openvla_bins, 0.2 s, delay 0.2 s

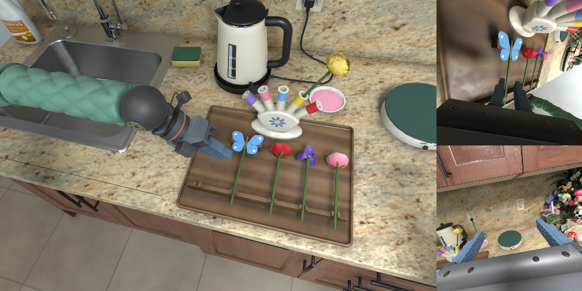R 437 53 261, 35 -77 54, 93 21 -29, 110. L 11 20 639, 74 44 52, 62 -14 -77, 20. Camera 631, -7 -53 -84

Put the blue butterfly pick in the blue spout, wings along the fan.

128 128 128 128 128 128 255 128 129 129 124 127 128 46
